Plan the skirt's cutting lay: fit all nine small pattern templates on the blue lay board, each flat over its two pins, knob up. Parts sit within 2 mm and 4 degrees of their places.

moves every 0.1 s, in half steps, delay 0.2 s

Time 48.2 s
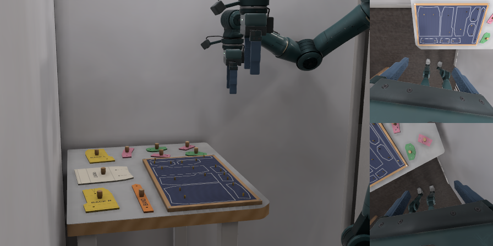C512 R538553639499600500501500600110e603527666 L540528538500600500500500600110e592460486

hold
B502501503
B508502512
B517504524
B526507536
B533510547
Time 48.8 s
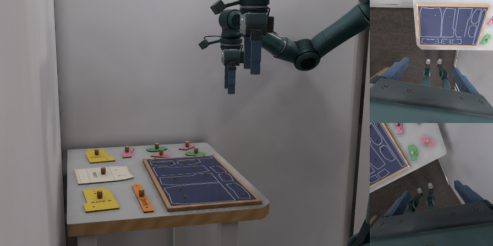C512 R535553636499600500499500600110e600527664 L540528535500600500498500600110e592460485

B540513556
B545514564
B548515570
B551517575
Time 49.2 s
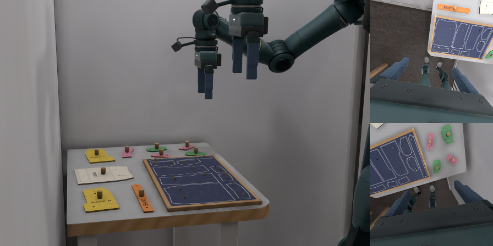C512 R513553610499600500484500599110e576527650 L533528511500600500483500599110e592460471

B554518578
B555518578
B553518576
B550517573
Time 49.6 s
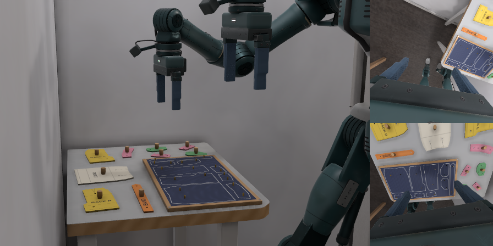C512 R487553565500600500462500593110e541527620 L529528474500600500461500592110e596460448

B546515568
B541513560
B536511552
B530509543
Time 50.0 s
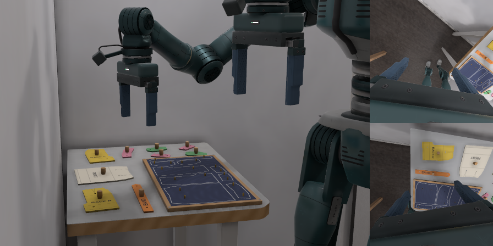C512 R473553515500600500442500581110e510527574 L535529435501600500441500581110e608460424

B522506532
B514504520
B506501508
hold
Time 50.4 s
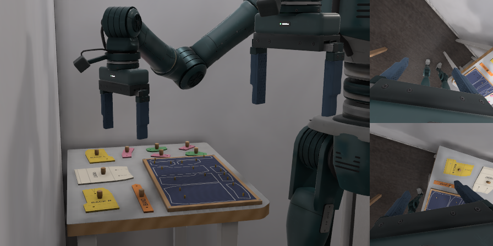C512 R471553493500600500434500575110e502527557 L540529419501600500433500575110e613460416

hold
hold
hold
R498504502500500500460
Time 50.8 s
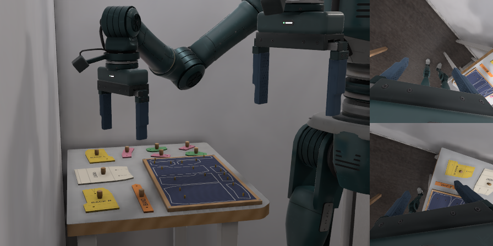C512 R471553492500600500433500575110e501527555 L541528419501600500433500574110e614460415

R495510509500500500460e493496517
R486528524500500500460e486492538
R478544539500500500460e484492554
R471564554500500500460e493502562
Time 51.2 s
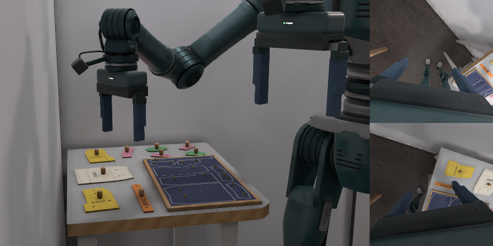C512 R469556494499600500433500575090e499527559 L541528419500600500433500574110e614460415

R466574562500500500460
R463578567500500500460
R461578567500500500467
R461580567
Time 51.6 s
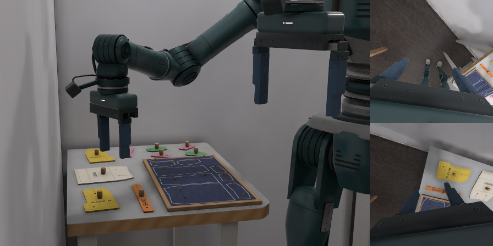C512 R463569505500600500433500575059e499527568 L541528419501600500433500574110e614460415

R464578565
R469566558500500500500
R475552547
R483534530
